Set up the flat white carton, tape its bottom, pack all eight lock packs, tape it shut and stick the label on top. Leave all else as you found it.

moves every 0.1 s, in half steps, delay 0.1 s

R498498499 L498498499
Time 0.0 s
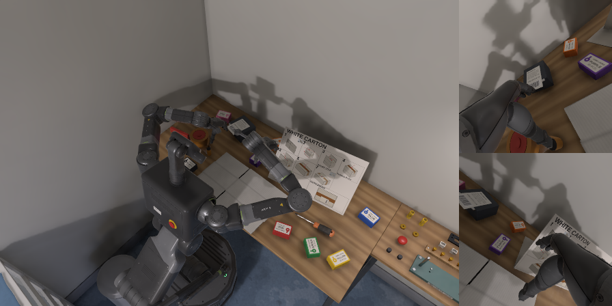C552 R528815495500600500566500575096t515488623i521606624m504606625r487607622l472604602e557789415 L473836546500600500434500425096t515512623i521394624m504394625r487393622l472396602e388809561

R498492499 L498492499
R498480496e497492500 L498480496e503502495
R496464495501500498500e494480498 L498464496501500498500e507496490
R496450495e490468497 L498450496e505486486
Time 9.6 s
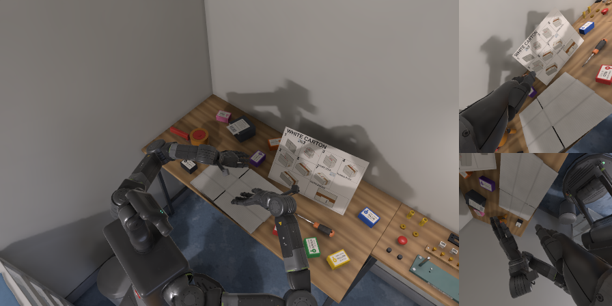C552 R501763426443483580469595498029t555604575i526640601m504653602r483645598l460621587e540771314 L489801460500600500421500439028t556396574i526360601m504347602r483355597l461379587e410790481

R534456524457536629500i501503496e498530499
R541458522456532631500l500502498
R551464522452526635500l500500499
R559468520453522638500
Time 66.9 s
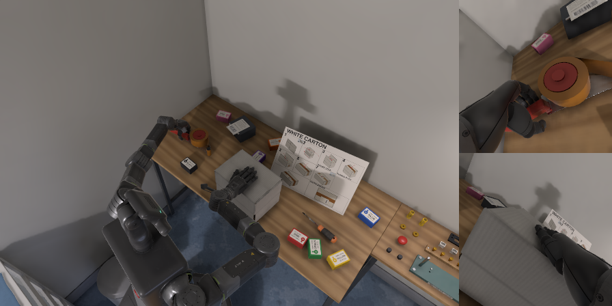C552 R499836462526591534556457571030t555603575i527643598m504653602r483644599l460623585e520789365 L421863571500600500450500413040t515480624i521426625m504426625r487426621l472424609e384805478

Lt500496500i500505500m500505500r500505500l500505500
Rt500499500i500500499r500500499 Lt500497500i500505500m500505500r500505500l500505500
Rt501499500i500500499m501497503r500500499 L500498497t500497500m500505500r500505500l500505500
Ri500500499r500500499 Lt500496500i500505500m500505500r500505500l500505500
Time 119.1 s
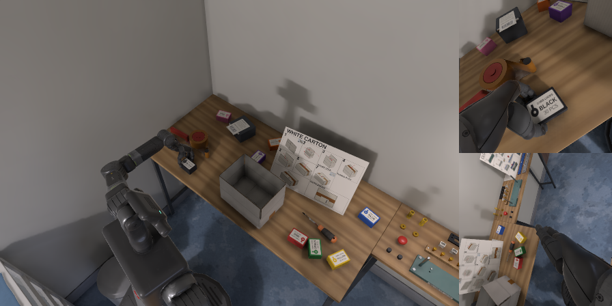C552 R552787322503536593568568472029t555604575i527643597m505653602r482645597l461621588e495816258 L427864522494595470428475435052t515489624i521423626m504422625r487429622l472427609e357809468

hold
L515454493500506500500
L533406482498514499500
L564374465500524497500
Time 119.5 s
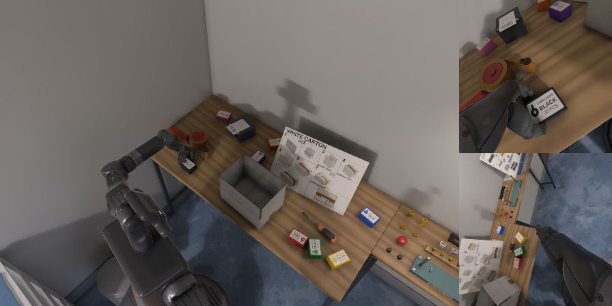C552 R552787322503536593568568472029t555604575i527643597m505653602r482645597l461621588e495816258 L427862521493595470428474436052t516489624i521422626m504422625r487429622l472427609e357808468

L590382446498536496500
L616384428498548496500
L629384420497560498500
L633384418497566498500
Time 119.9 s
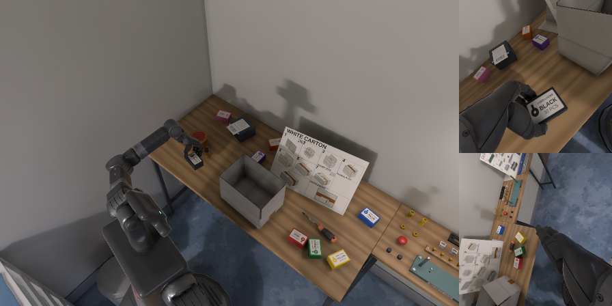C552 R552787322503536593568568472029t555604575i527643597m505653602r482645597l461621588e495816258 L446836510488595472413476458052t516489624i521422626m504422625r487429622l472427609e371804476

L633384418497572498500
L634388412498578499500
L639396405500584500500e663430516
L643422396501590498500e658416503
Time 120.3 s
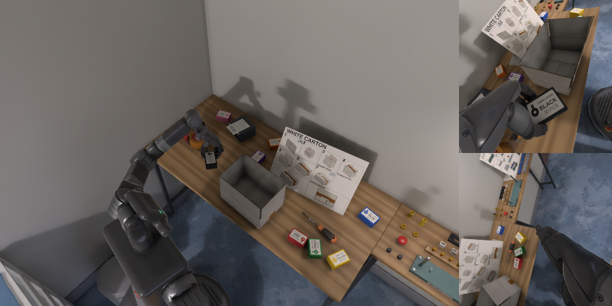C552 R552787322503536593568568472029t555604575i527643597m505653602r482645597l461621588e495816258 L471815494475595480403476505052t516489624i521422626m504422625r487429622l472427609e402797480

L646450393504594498500e660414482
L648492387504594498500e665440451
L637520391506584499500e655460431
L588526425504554498500e600482446
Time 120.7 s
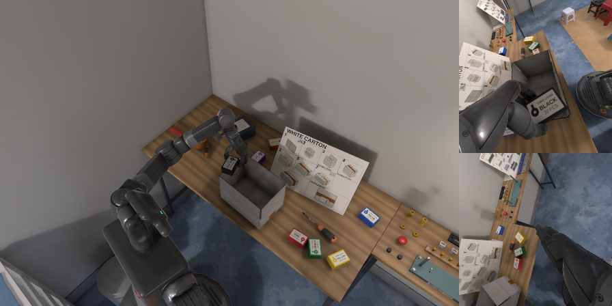C552 R553787322503536593568568472029t555604575i527643597m505653602r482645597l461621588e495816258 L496807477469595497420475554052t516489624i521422626m504422625r487429622l472427609e425786477

L536514467502524497500
hold
hold
hold
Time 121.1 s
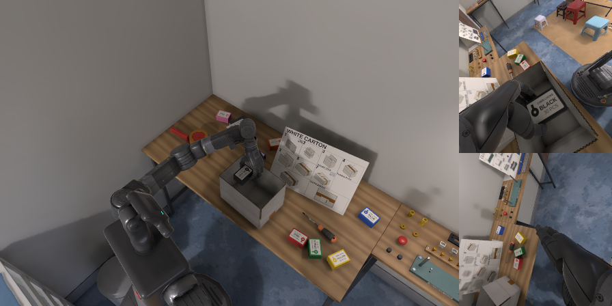C552 R553788322503536593568568472029t555604575i527643597m505653602r482645597l461621588e495816258 L507811467470595507436474572052t516489624i521422626m504422625r487429622l472427609e438784469

hold
hold
hold
hold
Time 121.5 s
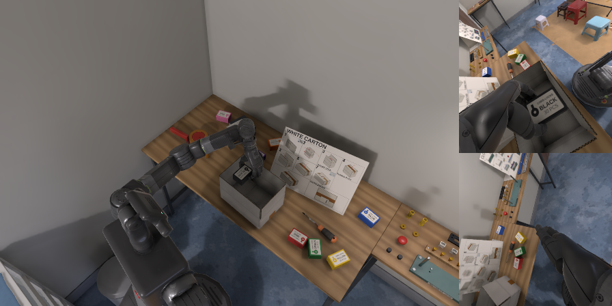C552 R553787322503536593568568472029t555604575i527643597m505653602r482645597l461621588e495816258 L507811467470595506435475572052t516489624i521422626m504422625r487429622l472427609e438784470

Lt500482498r501499500
hold
hold
hold
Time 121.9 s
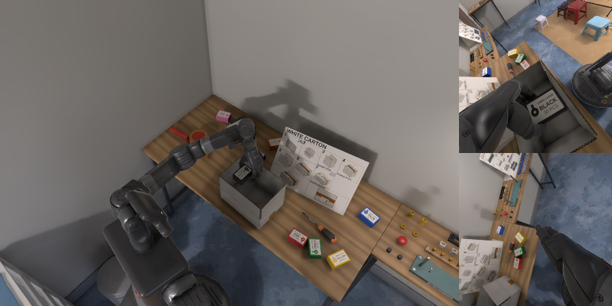C552 R553787322503536593568568472029t555604575i527643597m505653602r482645597l461621588e495816258 L507811467470595506435475572052t515489624i521422626m504422625r487428622l472427609e437784470

L496548499
L493598500
L487630501
L486618502500498500500
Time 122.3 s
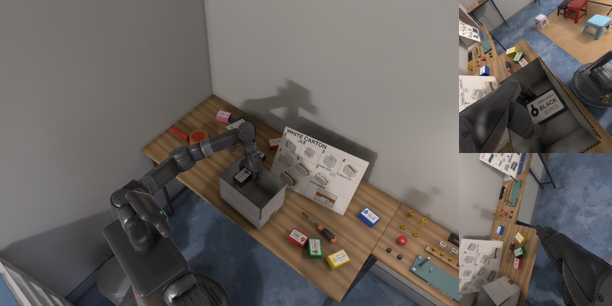C552 R553788322503536593568568472029t555604575i527643597m505653602r482645597l461621588e495816258 L507823467470595506435475572052t515489624i521422626m504422625r488428622l472427609e435792469

L484604501
L483592500
L483578500
L483572500t502482498m500506499
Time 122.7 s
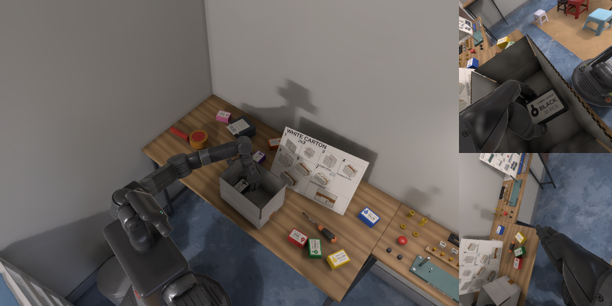C552 R553787322503536593568568472029t555604575i527643597m505653602r482645597l461621588e495816258 L504841467470595506434475571052t515489624i521422626m504422625r488428622l472427609e431800468

L487570501
L489568502
L493562500
L494552501
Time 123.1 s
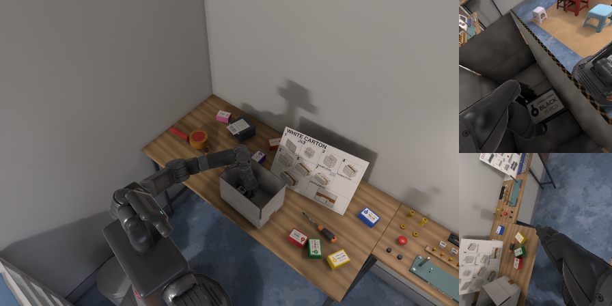C552 R553787322503536593568568472029t555604575i527643597m505653602r482645597l461621588e495816258 L502857467470595506434475571052t515489624i521422626m504422625r488428622l472427609e428807466

L496532499
hold
hold
Lt502486499i500510499m500504499
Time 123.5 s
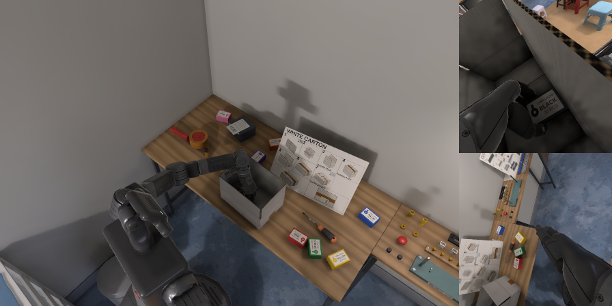C552 R553787322503536593568568472029t555604575i527643597m505653602r482645597l461621588e495816258 L501862467470595506434475571052t515489624i521423626m504422625r488428622l472427609e428809465

Lt501495500i500503500m500502500
Lt500501500i500499500m500499500l500499500
Lt500501500i500499500m500499500r500498500l500498500
Lt500501500i500498500m500498500r500497500l500497500
Lt500502500i500498500m500498500r500496500l500497500
Lt500505500i500493500m500493500r500493500l500493500
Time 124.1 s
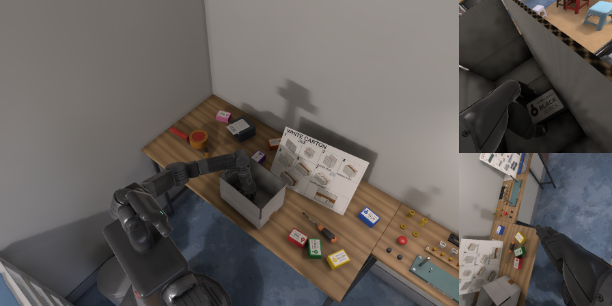C552 R553787322503536593568568472029t555604575i527643597m505653602r482645597l461621588e495816258 L501862467470595506434475571057t515491624i521420626m504420625r488426622l472424610e428809465

Li500492500m500493500r500485500l500487500
Li500495500r500488500l501490500
Lt500499500
Lr500499500l501498499
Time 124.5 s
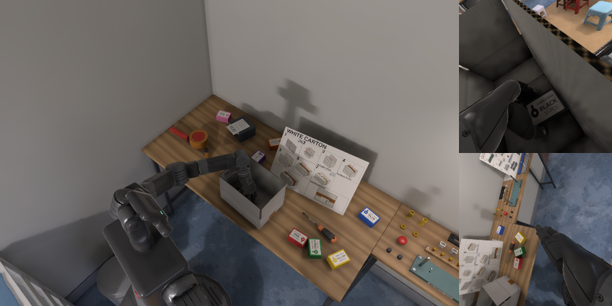C552 R553787322503536593568568472029t555604575i527643597m505653602r482645597l461621588e495816258 L501862467470595506434475571068t515496624i521413626m504413625r488412622l472412610e428809465

hold
hold
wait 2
L498498503
hold
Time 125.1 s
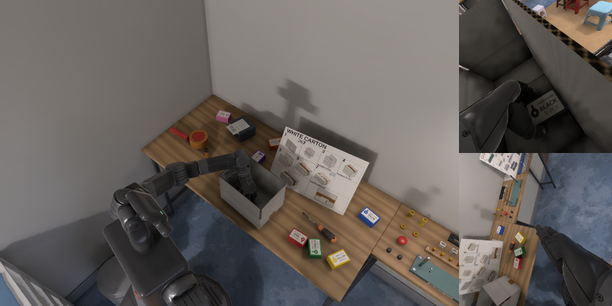C552 R553787322503536593568568472029t555604575i527643597m505653602r482645597l461621588e495816258 L501862467470595506434475571066t515494624i521413626m504413625r488412622l473410609e428809465

hold
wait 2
Rt511493504i499496505m500498502r500499501
Rt523468520i497486514m499488511r501494506l500502497
Rt514438538i495472523m499471519r502485513l503497503
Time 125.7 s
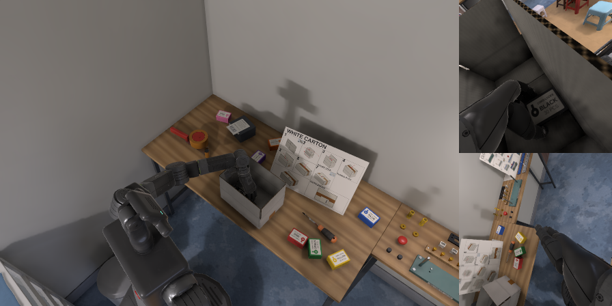C552 R553787322503536593568568472032t561600577i526641600m505652604r482644598l461621588e495816258 L501862467470595506434475571066t515494624i521413626m504413625r488412622l473410609e428809465

Rt480415545i495471520m499467518r504471520l506493507
Rt442415529i497481511m500472511r504476515l509486512
Rt450448513i499488506m500483505r503484508l507490508
Rt472471499i500495502m500489502r501488504l504494505
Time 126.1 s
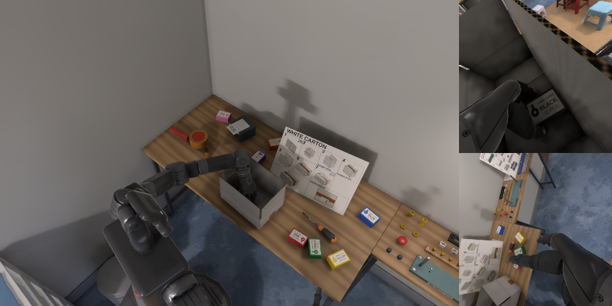C552 R553787322503536593568568472083t549516625i521611622m504617624r486618617l468611598e495816258 L501862467470595506434475571066t515494624i521413626m504413625r488412622l473410609e428809465

Rt491489497
Rt493494498r500495502l501499501
L499490502e498490506
Rt496500500 L502446501
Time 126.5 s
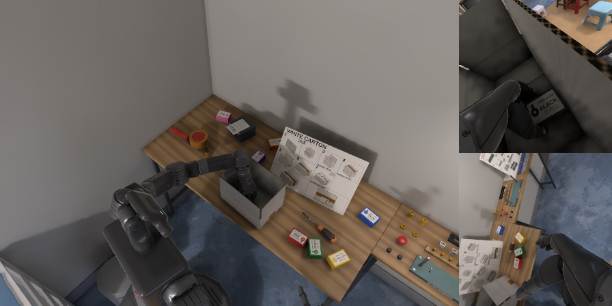C552 R553787322503536593568568472096t518488623i521606624m504607626r487607621l472604603e495816258 L501862467470595506434475571066t515494624i521413626m504413625r488412622l473410609e428808466

L506396502t500503500i500497499m500496500r500497500l500497499
L510360500t500505500i500495499m500495500r500495500l500496499
R499498502 L509350501l500496499
R504506508497494498500 L499348512490496500500m500498500
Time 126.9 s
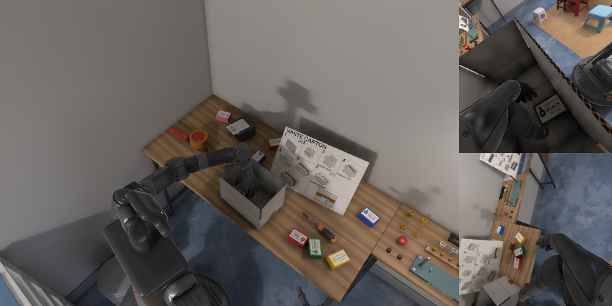C552 R553787322503536593568568472096t515488623i521606624m504606626r487607622l472604602e495816258 L502846467470595506434475571071t515496624i521410625m504410625r488410622l473408608e429802469

R513516519493488493500t500503501i500494501m500497500r500497500l500498501 L483358524477488498500
R526536539487474488500t500508501i500488501m500491499r500492500l500494503 L452376549454476496500
R538552557480462483500t500512501i500493501m500489500r500488500l500492504 L422400567433464494500
R543566580472450477500t500506500i500495500m500490500r500490500 L391430580419446486500e384528542
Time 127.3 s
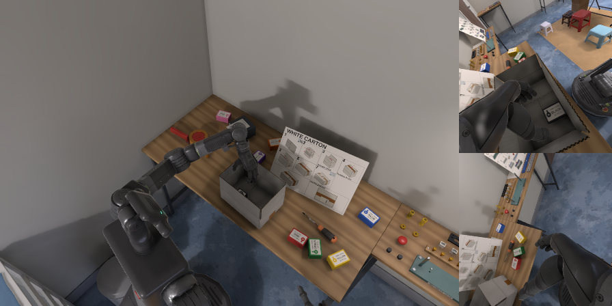C552 R556793327494542591574563476090t515494624i521596625m504600625r487601622l472600604e497814258 L498816472473595485427490568076t515499624i521408625m504408625r488407622l473406607e425792475

R541570598468444472500t500505500i500496500r500495500l501496502 L378460578416432479500e339562532
R528566601470444473500t500504501i500497500m500499500r500498500l501497501 L381482563428424480500e311572517
R518556592473450476500t500512501i500494501m500498500 L395492543443426484500e310564494
R512548583478458479500t500503500i500499500m500499500l500499500 L410496526454428489500
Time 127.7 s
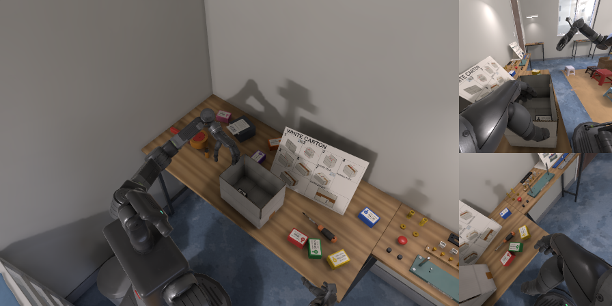C552 R562807344471561574588547496077t515501625i521593626m504593625r487593622l473594607e508802259 L478808483503576435407526526076t515499624i521408625m504408625r488407622l473406607e393804479

R508538572481464482500t500506500i500497500m500497500 L424498517462434495500
R505532565482468484500t500495499i500502499m501500500e547512558 L437500512467442498500
R503530564483470486500m500501500e542534569 L443502508472446502500
R503530568485470487500m500501500 L445502508473446503500
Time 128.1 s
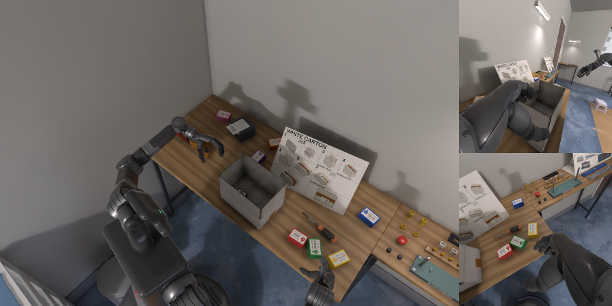C552 R563815357463573557592537513071t515505625i521590625m504592625r487593622l472594607e517802268 L465807486536558427407530478076t515499624i521408625m504408625r488407622l473406607e363807472

R500530569483470486500i500501500 L445498505473444507500e388492447
R497528569483468486500t500499500 L446494503470446511500e408510436
R496530571483468483500 L444494502469446512500e426528428
R497536576481466482500 L439490503465442514500e431524424
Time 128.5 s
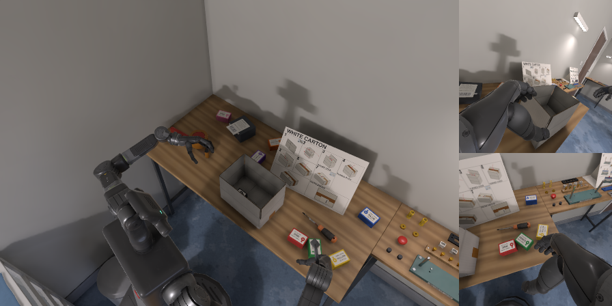C552 R563821370459582540591531529076t515502624i521592625m504592625r487593622l472594607e524806283 L455806488559547435421518441076t515499624i521408625m504408625r488407622l473406607e344808460

R496542591478460479500 L429480506458434521500e425500426
R495548600475454480500 L422472506448428524500
R493550606474450479500 L421462507441428527500
R494554604472448477500 L420456509436430528500
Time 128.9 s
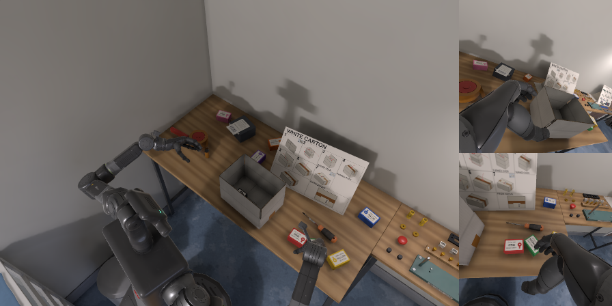C552 R562829384462591519585526546076t515501624i521592625m504592625r487593622l472594607e528808297 L444802489577541451449493414076t515499624i521408625m504408625r488407622l473406607e333807450

R498564606470444473500 L415442515427430526500
R502574610467438471500 L408428518417428524500
R503562586473450476500 L425438515430444519500
R502534546488472486500 L460466508460472511500
